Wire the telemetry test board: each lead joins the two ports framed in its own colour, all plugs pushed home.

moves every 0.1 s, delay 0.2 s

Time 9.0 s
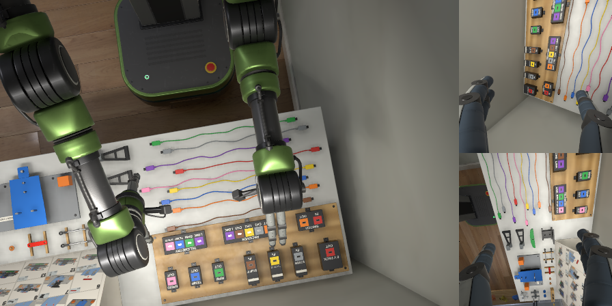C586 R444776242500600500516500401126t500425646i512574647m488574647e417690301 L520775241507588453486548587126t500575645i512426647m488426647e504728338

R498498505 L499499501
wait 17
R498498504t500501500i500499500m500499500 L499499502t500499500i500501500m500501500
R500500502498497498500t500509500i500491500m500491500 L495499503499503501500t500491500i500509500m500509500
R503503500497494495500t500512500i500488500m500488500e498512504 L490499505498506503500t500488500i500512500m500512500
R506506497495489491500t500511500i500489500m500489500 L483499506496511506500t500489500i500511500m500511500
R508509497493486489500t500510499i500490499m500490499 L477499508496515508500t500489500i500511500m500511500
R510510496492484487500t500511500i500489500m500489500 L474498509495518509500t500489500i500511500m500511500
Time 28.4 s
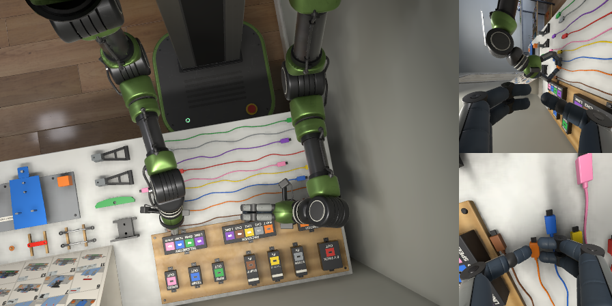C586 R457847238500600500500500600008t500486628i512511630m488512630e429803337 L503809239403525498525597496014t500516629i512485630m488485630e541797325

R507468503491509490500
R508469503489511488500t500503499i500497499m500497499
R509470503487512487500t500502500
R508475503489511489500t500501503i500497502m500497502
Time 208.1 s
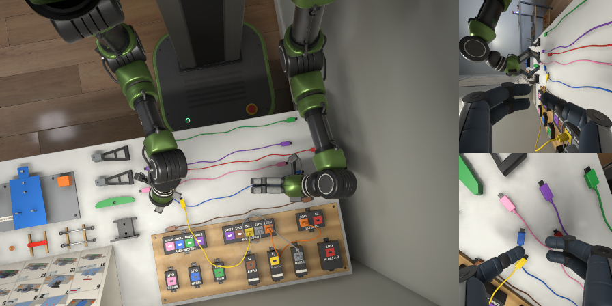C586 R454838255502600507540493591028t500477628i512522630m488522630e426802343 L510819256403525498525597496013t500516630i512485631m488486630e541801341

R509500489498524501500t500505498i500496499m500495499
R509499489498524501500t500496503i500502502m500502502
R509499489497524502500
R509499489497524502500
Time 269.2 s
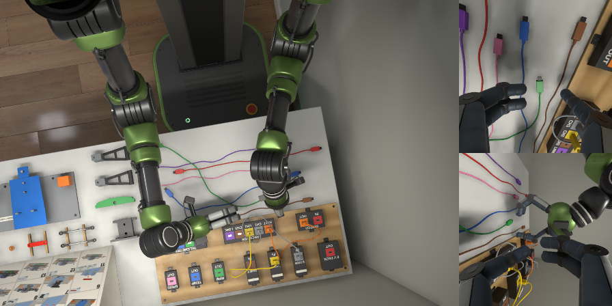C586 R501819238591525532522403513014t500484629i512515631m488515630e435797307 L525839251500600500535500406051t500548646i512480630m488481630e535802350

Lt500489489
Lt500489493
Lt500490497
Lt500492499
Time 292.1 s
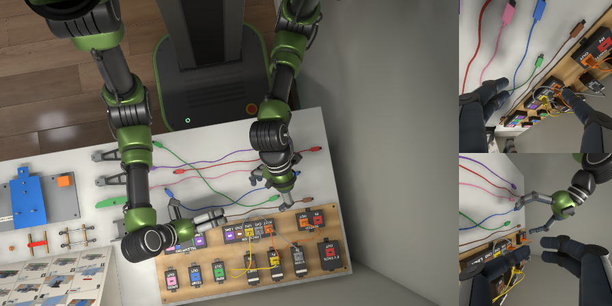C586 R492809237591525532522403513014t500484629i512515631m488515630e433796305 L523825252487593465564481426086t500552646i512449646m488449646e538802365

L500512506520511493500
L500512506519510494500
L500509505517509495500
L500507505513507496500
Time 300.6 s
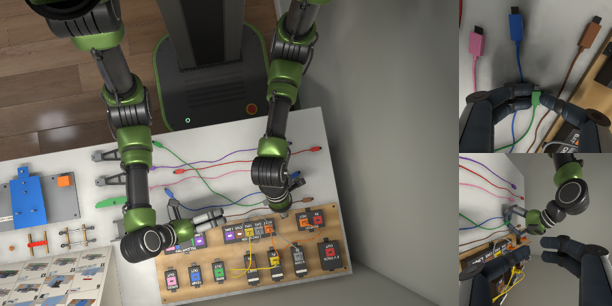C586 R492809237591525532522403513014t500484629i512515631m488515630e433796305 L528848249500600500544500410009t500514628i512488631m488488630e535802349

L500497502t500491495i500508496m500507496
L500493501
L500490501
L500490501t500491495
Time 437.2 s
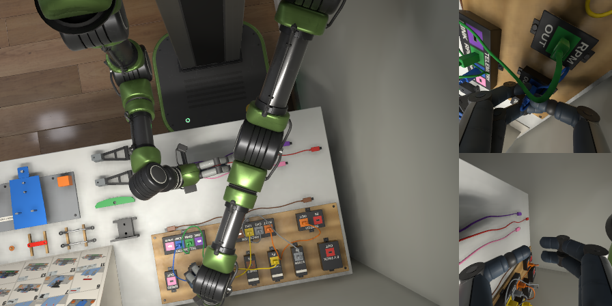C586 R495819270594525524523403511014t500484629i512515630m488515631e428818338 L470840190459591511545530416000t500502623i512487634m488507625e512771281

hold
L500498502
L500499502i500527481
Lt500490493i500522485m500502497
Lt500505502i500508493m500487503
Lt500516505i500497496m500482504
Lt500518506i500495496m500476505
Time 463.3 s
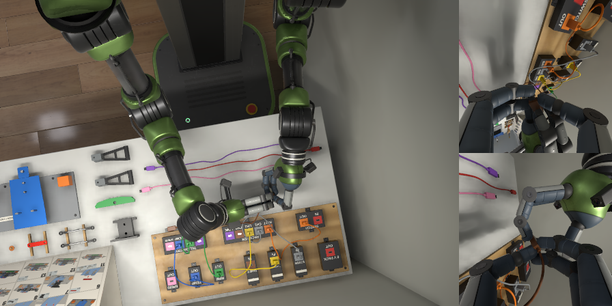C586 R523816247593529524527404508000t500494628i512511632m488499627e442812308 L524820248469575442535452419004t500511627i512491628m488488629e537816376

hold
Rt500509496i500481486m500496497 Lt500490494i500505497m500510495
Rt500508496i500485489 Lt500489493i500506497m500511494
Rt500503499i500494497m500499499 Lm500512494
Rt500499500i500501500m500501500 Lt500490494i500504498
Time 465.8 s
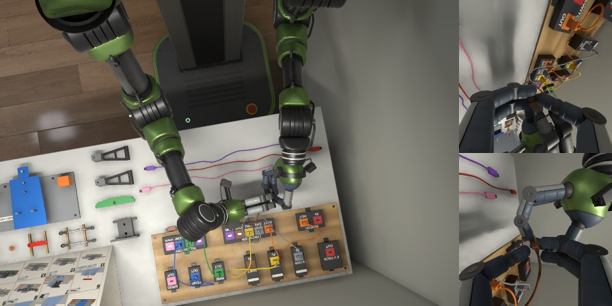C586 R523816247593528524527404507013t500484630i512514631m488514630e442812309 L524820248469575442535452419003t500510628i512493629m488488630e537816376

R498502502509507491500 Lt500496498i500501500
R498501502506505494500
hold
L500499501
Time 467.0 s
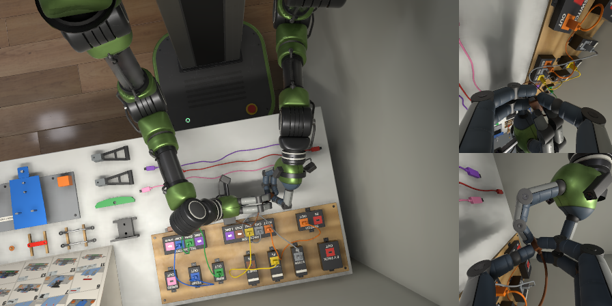C586 R523816247598514517515401492001t500491630i512512631m488507631e439814313 L524820248469575442535452419003t500511629i512493629m488488630e537816376

Rt500518484i500482489m500486491 Lm500507497
Rt500514488i500483489m500492495 Lm500506497
Rt500512492i500482489m500494497
Rt500509496i500485491m500497499
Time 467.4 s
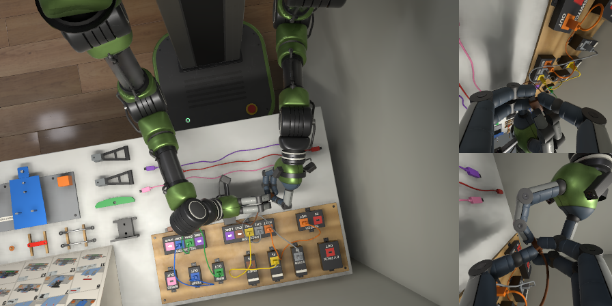C586 R523816247598514517515401493000t500495626i512511631m488501626e439814313 L524819248469575442535452419004t500511630i512492629m488488630e537816376

Rt500507497i500486491m500498500
hold
Rt500508496i500485491
hold
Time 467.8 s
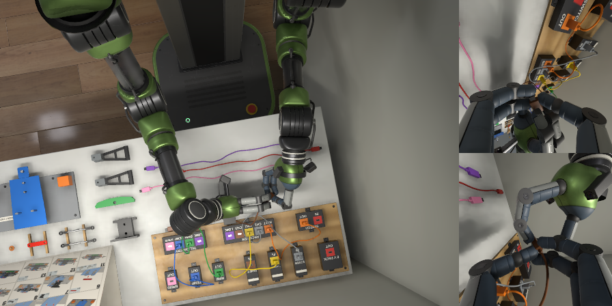C586 R523816247598514517515401493000t500495627i512511632m488501627e439814313 L524819248469575442535452419004t500511630i512492629m488488630e537816376

hold
Lt500499499m500503499
Lt500501500m500500501
Ri500484490m500496498 Lt500502500i500498500m500498500
Lt500503500i500497500m500497500
Lt500504500i500495500m500496499
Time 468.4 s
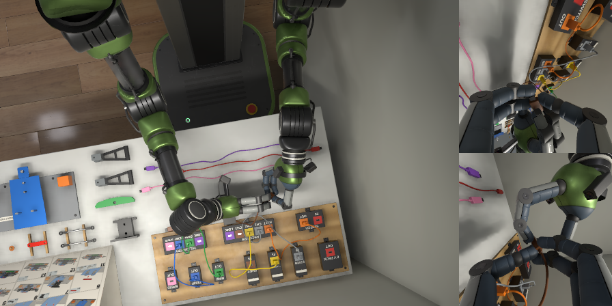C586 R523816247598514517515401493000t500494627i512511632m488501627e439814313 L524819248469575442535452419005t500512630i512492629m488488630e537816376

Lt500507500i500492501m500493500
Lt500505500i500493501m500495500
Li500494501m500498501
Rt500509496i500484488
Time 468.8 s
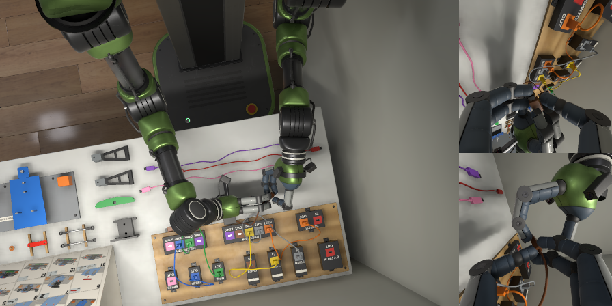C586 R523816247598514517515401493000t500494628i512510632m488501628e439814313 L524819248469575442535452419014t500516630i512488629m488484630e537816376

hold
L501498503501499501500
L503497506501497501500
R499499500499499500500 L506493512503493502500
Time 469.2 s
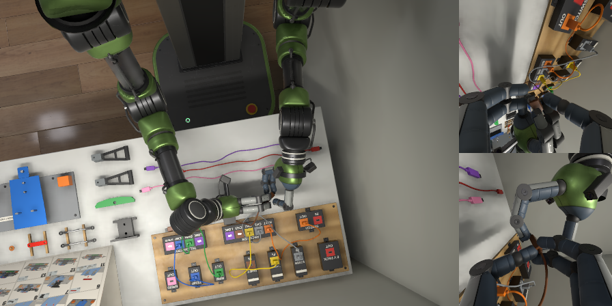C586 R523816247598514517515401493000t500494628i512511632m488501628e439814313 L524819248469575442535452419021t500519630i512482631m488482631e537816376

R498499498497498501500 L510488518506489504500t500499500i500501500m500501500
R495500494493495503500 L511486521509486506500t500497498i500502499m500502499
R492500490488492505500 L509487519511486508500t500491495i500506497m500507497
R490500486485489507500t500508496i500483487 L502492513513488511500t500496498i500502499m500503499
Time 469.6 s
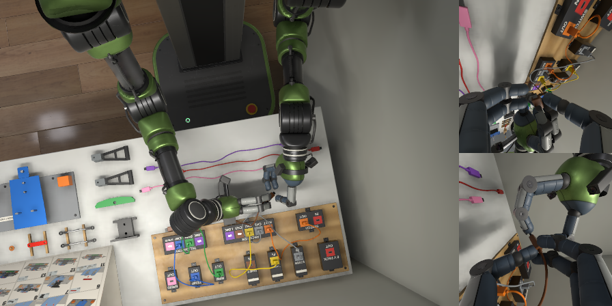C586 R522816247597514518516401494000t500494628i512511632m488501628e439814313 L526818251471576442541456420021t500519630i512482631m488482631e537816377

R489501484483488508500 L495496506514491514500t500492496i500506498m500507497
R488501483482487508500 L490500502516492516500t500500501i500500501m500501500
R488501483482487508500 L488501500516493516500t500503503i500499502m500498502
R488500484482487508500 L487501500517494517500i500498502m500497502
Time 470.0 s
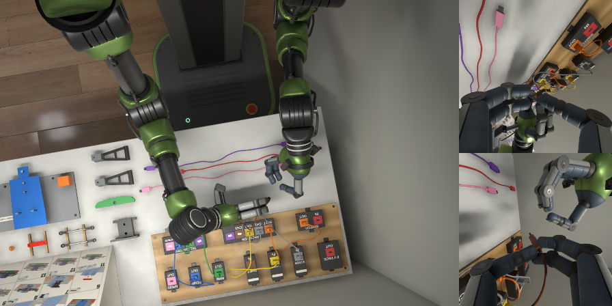C586 R520817243594524525522403511000t500494628i512511632m488501628e440812307 L527815256469580449557473423010t500513627i512486629m488487629e537817374

R488500484481487509500 L487501500516494517500
R488500485481487509500t500507497i500483486 L487501500516494517500
R489500484481487508500 L488501500516494517500
R489500485482487508500 L488502500517494517500
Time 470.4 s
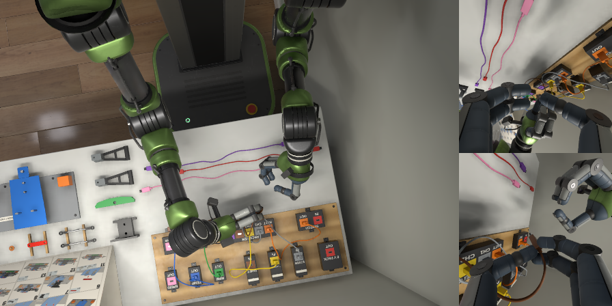C586 R515818237586538533527410535000t500494628i512511632m488501628e442809301 L523815256456581461566500425013t500516629i512485630m488486630e537818363

R489500484482487508500 L488502500517494517500
R489501484482487508500 L487502500517494516500
R489501484482487508500 L487502500516494516500
R489500485482487508500 L487502500516494517500
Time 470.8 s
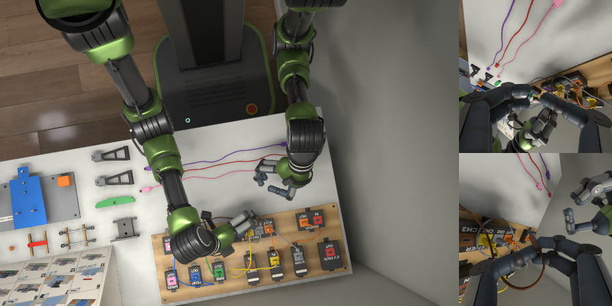C586 R512818232577554535527423557000t500494628i512510632m488501628e444807297 L518816256442577473569527433013t500516629i512485630m488486630e537818354

R488500485482487508500 L488502500516494517500
R489501486482488508500 L488502500516494517500
R489503486483488508500t500507497i500482485 L488502500516494517500
R492509489486491506500 L487502500516494517500
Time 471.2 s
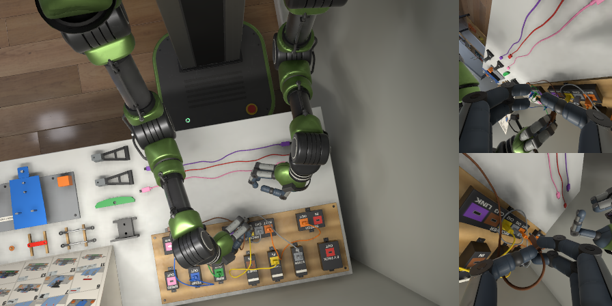C586 R508819226566567534523439576000t500494628i512510632m488501628e446805294 L514817256429568482565552445013t500516629i512485630m488486630e537817348

R494518493491494504500 L487503500516494517500
R497526498495497502500 L487503500516494517500
R498530500 L487503500516494517500
R499527501 L487502501516494517500
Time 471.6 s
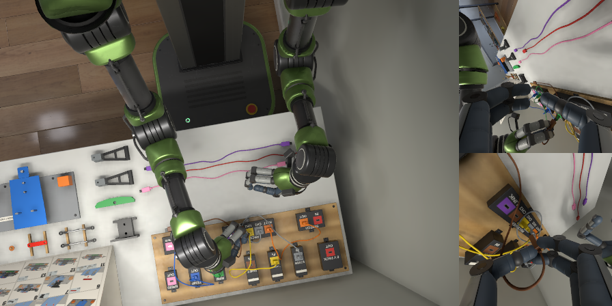C586 R504822221557577529517455587000t500494629i512510632m488501628e446805295 L509818256418556488556574461013t500516629i512485630m488486630e538817344

R500521501 L487503501516494517500
R500512501 L488503501516494516500
Rt500512491i500486492m500496497 L488503501515495515500
L491502501512496512500
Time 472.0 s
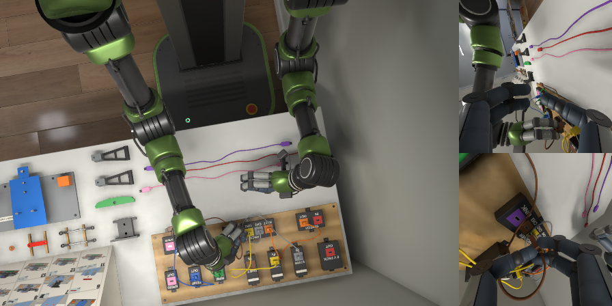C586 R504832221556578528517456588000t500494629i512510632m488501628e445807297 L505818256409540491541589480013t500516629i512485630m488485630e539817343

L493501501508497508500
L497500501504498505500
hold
hold
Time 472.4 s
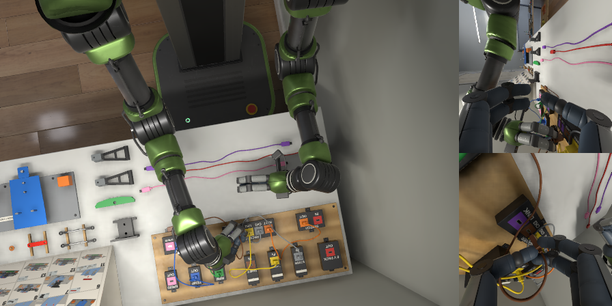C586 R504833221556578528517457588000t500495628i512511632m488501628e445807298 L501819256404527491527596496013t500516629i512485630m488486630e539816342

hold
hold
hold
hold
hold
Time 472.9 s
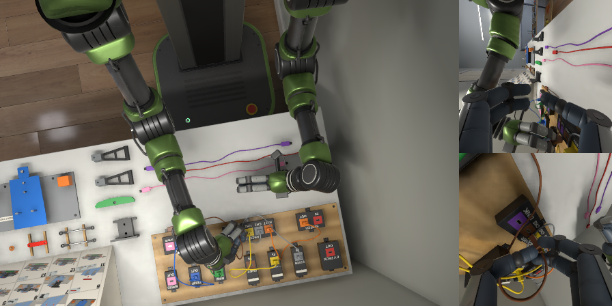C586 R504833221556578528517457588000t500495628i512511632m488500627e445807298 L501819256404525490525597498013t500516629i512485630m488486630e539817343

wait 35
R498501501498499501500
R496503501496498502500
R498504502496498503500
R500504502
R503505501
R503505501
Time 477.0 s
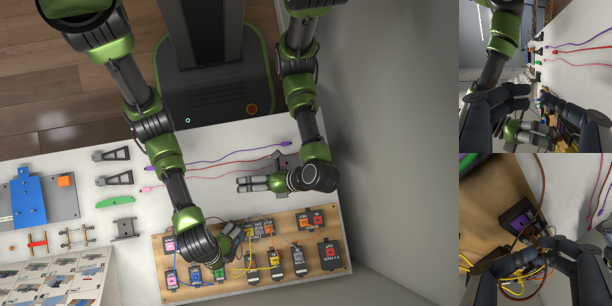C586 R503834221554580526516460590000t500495628i512511632m488500627e444808299 L501819256404525490525597498013t500516629i512485630m488486630e539817343

hold
R501502501t500512492i500484491m500495497
Rt500514490i500482489m500493496
Rt500516487i500480487m500491494
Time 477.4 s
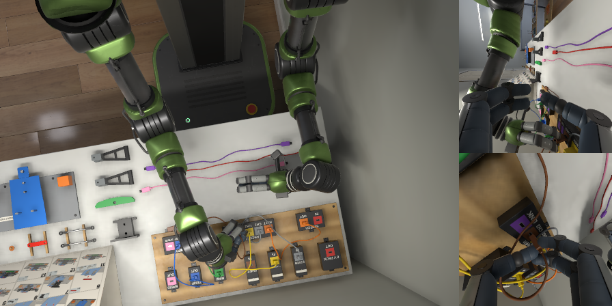C586 R504835221553581526516461590000t500495627i512511632m488500627e445808299 L501819256404525490525597498013t500516629i512485630m488486630e539816343

Rt500518485i500478486m500489493
Rt500520482i500476483m500488491
Rt500521480i500474482m500487490
R502501502
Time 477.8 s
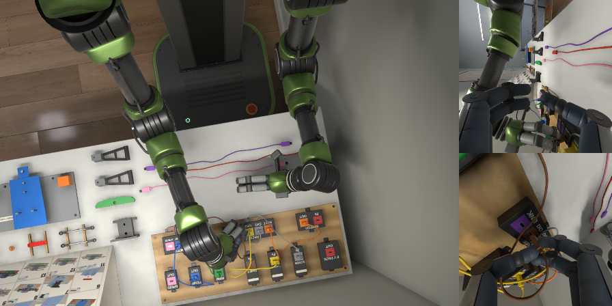C586 R504836221553581526516461590000t500496627i512512632m488499627e445808299 L501819256404525490525597498013t500516629i512485630m488486630e539816342

hold
Rm500489492
hold
hold
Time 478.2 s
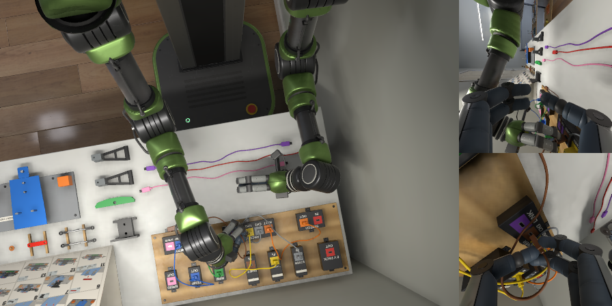C586 R505836221553581526516461590000t500496626i512512633m488497626e445808299 L501819256404525490525597498013t500516629i512485630m488486630e539817342

R500502501
R500505501500498500500
R501509501500496500500
R501513502500494500500
R501515502
R500515502t500519484
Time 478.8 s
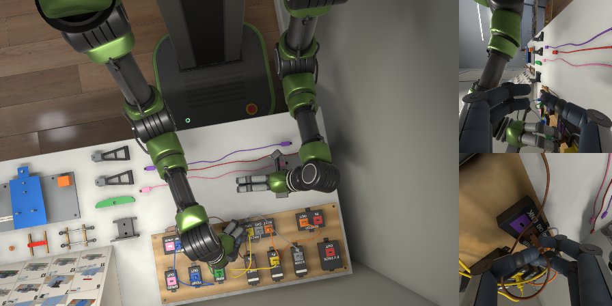C586 R505836221552581526515461591000t500497626i512512633m488497626e445807299 L501819256404525490525597498013t500516629i512485630m488486630e539816343

R499513502
hold
hold
hold
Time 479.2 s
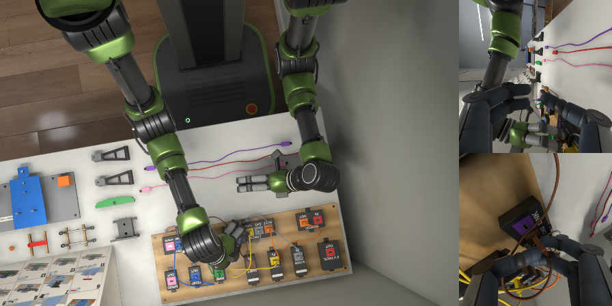C586 R505838221552581528511461592000t500499623i512514633m488496625e445807298 L501819256404525490525597498013t500516629i512485630m488486630e539816342

R497509502
R495507501
R494507501
R495507501
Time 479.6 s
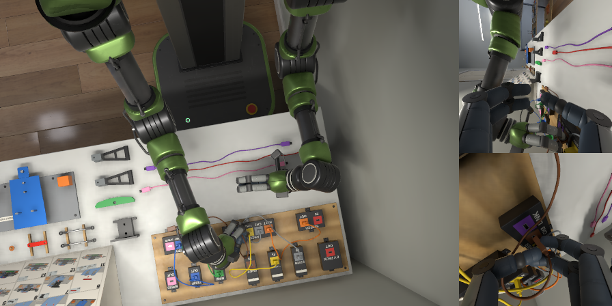C586 R506838221552581528511461592000t500500623i512515633m488496624e445807298 L501819256404525490525597498013t500516629i512485630m488486630e539816342

R496508501
R497509501
hold
hold
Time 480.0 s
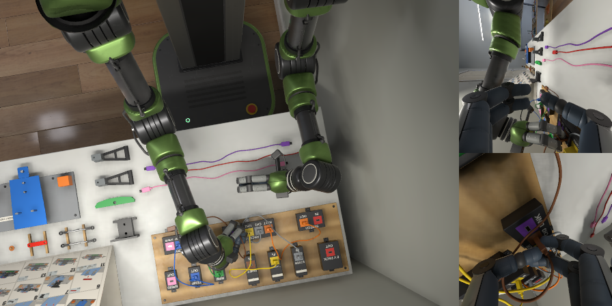C586 R505839221552581528511461591000t500500623i512515634m488496624e445807298 L501819256404525490525597498013t500516629i512485630m488486630e539816342

R497509502
hold
hold
hold
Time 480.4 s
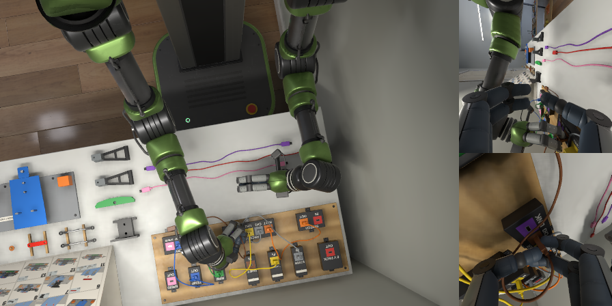C586 R505839221552581528511461591000t500500623i512515634m488496624e445807298 L501819256404525490525597498013t500516629i512485630m488486630e539816342

Rt500516487i500473483m500492495
R498507502500501500500t500510493i500476485m500497498
R498505501t500496502i500489493m500509504
R498504501500502500500t500486506i500498496m500517506
R499503501t500485506i500499497m500519507
R499502502500501500500i500497496m500521507
R499501503m500520507
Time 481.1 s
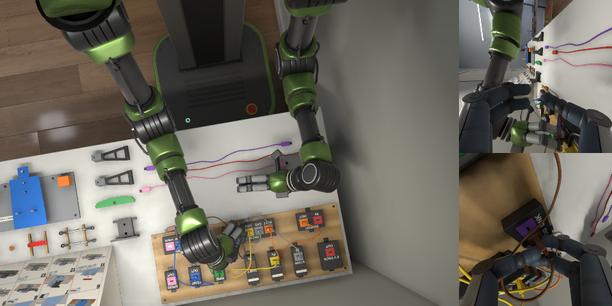C586 R505839220552581528512461591000t500497624i512516633m488498624e445807298 L501819256404525490525597498013t500516629i512485630m488486630e539817342

R499499502i500494496m500515505
R498497502t500498501
R498493503i500496498 L499500501
R497488505i500496499m500502502
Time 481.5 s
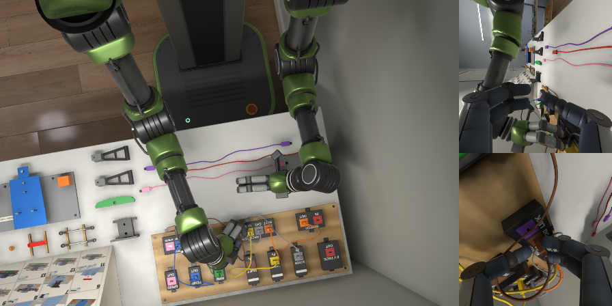C586 R504839221552581527513461591014t500486629i512516630m488518631e445808299 L501819256404525490525597498013t500516629i512485630m488486630e539817342

R494479506m500497500
R490470507i500499500m500492498
R487464507i500502501
R487463507i500502502m500494498
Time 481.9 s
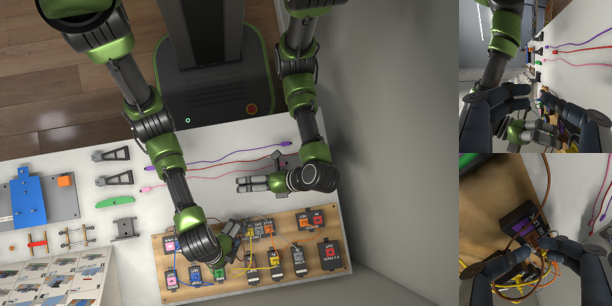C586 R503836222552581527513461591015t500485629i512512629m488522633e444808299 L501819256404525490525597498013t500516629i512485630m488486630e539817343

R491473505
R495485503i500501501
hold
hold
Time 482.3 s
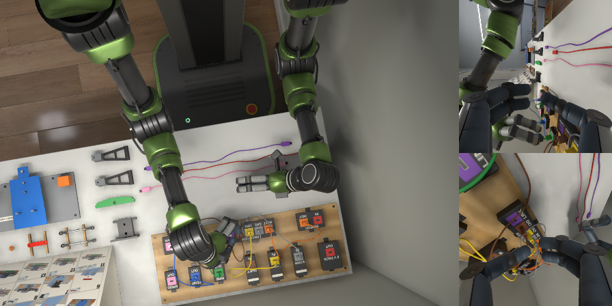C586 R500824224552581527513461591012t500485629i512513630m488515631e444807298 L501819256404525490525597498013t500516629i512485630m488486630e539817343

hold
R500499501 L500499501
R500495501e500494499 L500494501e500495498
R500486501e500486499 L500486501e500486498
R500477501e500478499 L500477501e500478498
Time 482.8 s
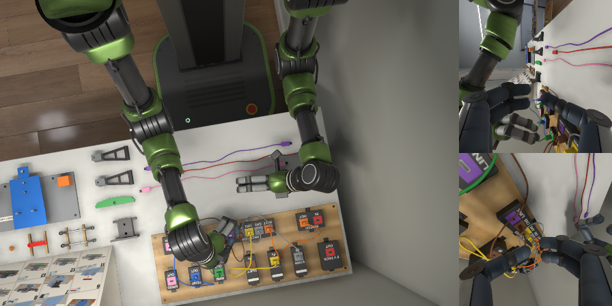C586 R499823224552581527513461591012t500485629i512514631m488515631e444807298 L501819256404525490525597498013t500516629i512485630m488486630e539817343

R500470501e501473498 L499470501e500474497
R500468501e501472498 L499469501e500473497
R500470501e501472498 L499470501e500473497
R499476501e500474500 L500476501e500473499
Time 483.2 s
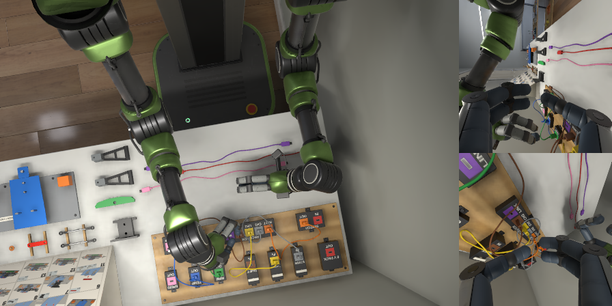C586 R499817224552581527513461591012t500485629i512514631m488514631e444801298 L501813256404525490525597498013t500516629i512485630m488486630e539811342

R499485501e499480501 L500485501e500479500
hold
hold
hold
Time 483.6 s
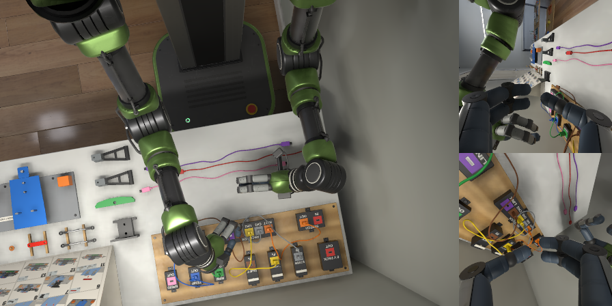C586 R499808224552581527513461591012t500485629i512514631m488514631e444793298 L501804256404525490525597498013t500516629i512485630m488486630e539802342

hold
R491502504498498503500t500493500i500507500m500506500 L501501491500501500500
R480506508496496506500t500485500i500516500m500515500 L503505481500503500500
R464512514494494510500t500478507i500523507m500522507 L505510466500505500500
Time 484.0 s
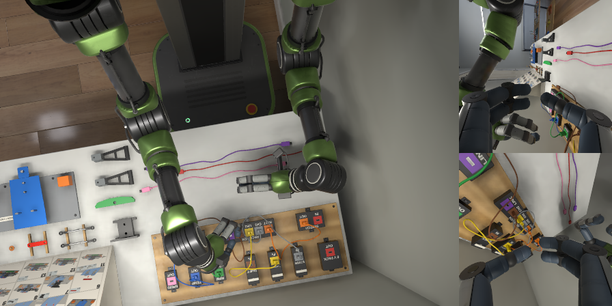C586 R499808224552581527513461591012t500485629i512514631m488515631e444792298 L501804256404525490525597498013t500516629i512485630m488486630e539801343

R452516518492492514500t500476516i500526516m500526516 L506513457499506499500
R444519521491490516500t500475514i500527514m500527514 L505511461499505499500
R441520522490489518500t500483509 L503507472500504499500
R441521523489488518500t500489503 L501503486
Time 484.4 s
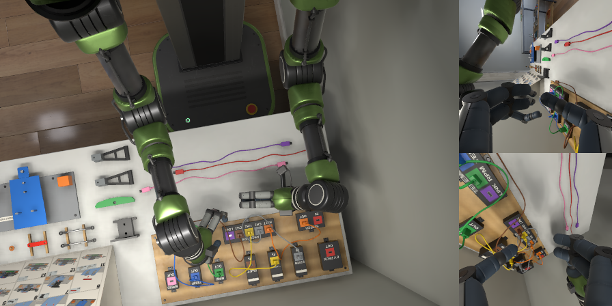C586 R487812228540588524511469594062t500460640i512540642m488539642e441795303 L503807244403525496525597496013t500516629i512485630m488486630e540799332

R443522523489489518500
R449529521490489518500 L500500500
R457534518491490517500
R469535513492491514500
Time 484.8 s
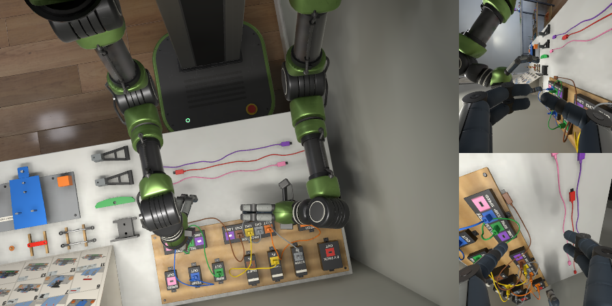C586 R466820235518597516503483598090t500446646i512553646m488553646e435800316 L503809239403525499526597496013t500516629i512485630m488486630e541796324

R479530509494493511500
R489519505
R495509503
hold
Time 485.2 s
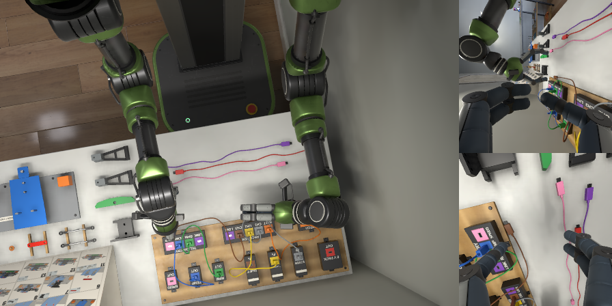C586 R456831239502600509495491599090t500445646i512553646m488553646e431802329 L503809239403526498526597496013t500516629i512485630m488486630e541796324

R500500501
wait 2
R499507499
R498515498499501500500
R498521498
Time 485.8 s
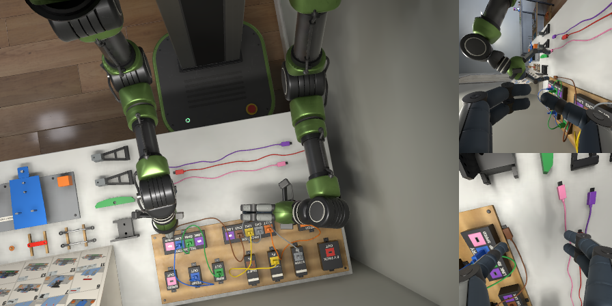C586 R455833239500600508494492600090t500445646i512553646m488553646e430802331 L503809239403526498526597496013t500516629i512485630m488486630e541796324

R498522499500502501500
R499517499
R499512500
hold
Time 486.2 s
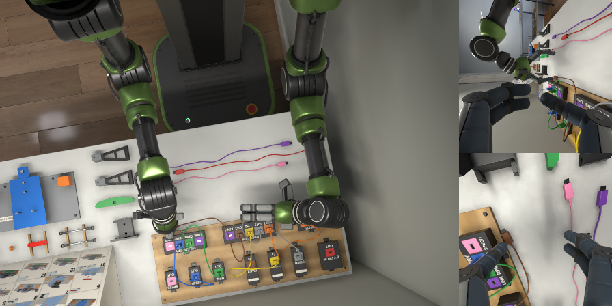C586 R454839238500600508495492600090t500445646i512553646m488553646e430802332 L503809239403526498526597496013t500516629i512485630m488486630e541796324

hold
hold
hold
hold
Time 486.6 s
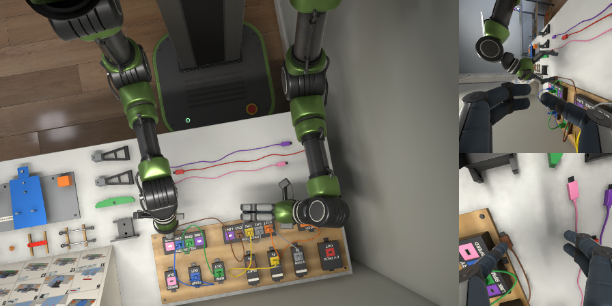C586 R454841238499600507496493600090t500446646i512553646m488553646e430802332 L503809239403526498526597496013t500516629i512485630m488486630e541796324

R499502503
R499502505
R498502507
R497502510
R496502512
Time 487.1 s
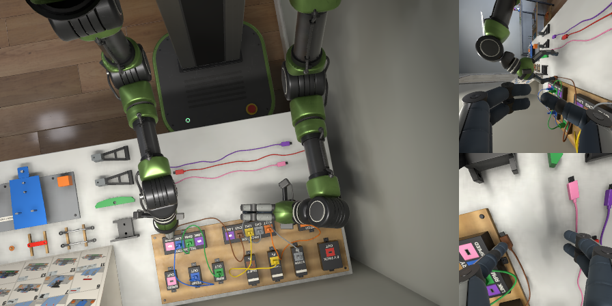C586 R454841238500600506496494600090t500445645i512553646m488553646e430802333 L503809239403526498526597496013t500516629i512485630m488486630e541796324

R495502517t500503500
R494501520t500503500
R494501523t500503500
R494500523t500504500
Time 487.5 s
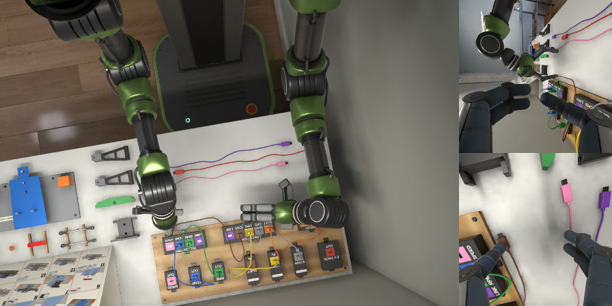C586 R453841241500600507496493600092t500444645i512553646m488553646e429802336 L503809239403526498526597496013t500516629i512485630m488486630e541796324

R495498520
R496495516t500502500i500495500m500495500
R497490507500500500500t500500501i500487495m500487495
R499488498i500487494m500487494
